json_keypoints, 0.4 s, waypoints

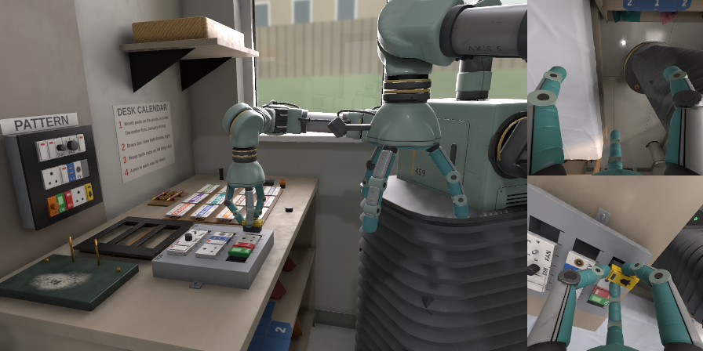R 508 -157 86, 0 0 -100, -85 53 0, 21, tips 0 -17 146, 17 9 147, -17 9 147. L 360 221 228, 0 0 -100, 0 -100 0, 142, tips 0 82 147, 71 -41 147, -71 -41 147. Base. Camera 666 627 398, -24 -94 -24, -97 26 -3
{"right": {"points": [508.4, -157.2, 206.1, 525.8, -167.8, 86.0, 490.7, -145.9, 86.1], "thumb": [0.0, -17.0, 145.9], "index": [17.1, 9.2, 146.7], "middle": [-17.4, 9.3, 146.7]}, "left": {"points": [359.9, 221.1, 347.9, 359.7, 140.1, 227.8, 359.6, 302.2, 227.9], "thumb": [0.0, 82.0, 146.6], "index": [71.1, -41.0, 146.5], "middle": [-71.1, -41.0, 146.5]}, "base": [0.0, 0.0, 0.000]}

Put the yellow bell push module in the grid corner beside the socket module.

{"right": {"points": [509.5, -156.2, 197.8, 520.6, -162.8, 77.8, 497.8, -149.1, 77.9], "thumb": [0.0, -10.0, 143.0], "index": [3.1, 5.2, 140.7], "middle": [-3.4, 4.3, 140.7]}, "left": {"points": [359.9, 220.9, 347.9, 359.7, 140.0, 227.8, 359.6, 302.1, 228.0]}}
